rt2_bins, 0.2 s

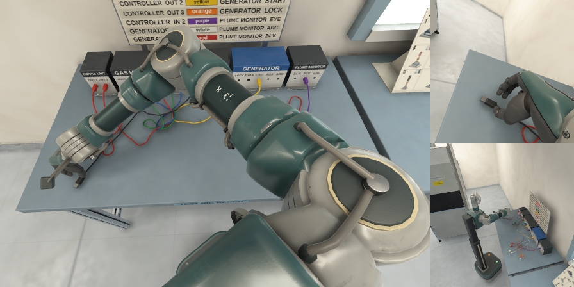R 561 169 839, -3 13 -99, 82 58 5, 23, tips 15 28 124, 24 66 125, 7 66 125, -10 41 66, -22 39 59. Base. Head -37 60. Camera 107 -42 1440, 39 -30 -87, -61 -79 0

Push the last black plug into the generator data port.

0 128 128 116 128 128 128 193 128 128 128 128 128 128 128 128 128 128 128 128 128 128 128 128 128 128 128 128
